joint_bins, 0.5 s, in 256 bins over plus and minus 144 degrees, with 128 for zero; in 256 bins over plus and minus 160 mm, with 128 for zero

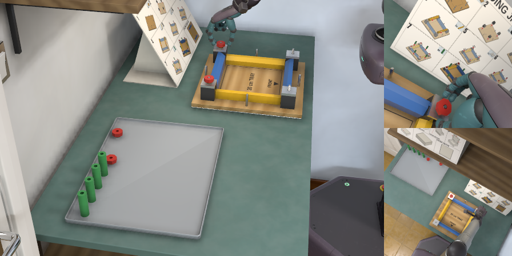R joints 13 41 -1 101 70 6 -75, 608 -107 895, -1 0 -100, 99 -11 -1, 39, tips 15 20 124, 23 74 126, 7 74 125, -10 41 66, -21 39 59. Torso joints 698. Base. Camera 414 1659 1755, 14 -81 -57, -99 -17 0

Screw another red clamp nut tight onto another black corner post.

135 137 130 110 107 164 105 105 128 128 128 128 128 128 128 128 128 128 128 128 128 128 128 127 128 128 128
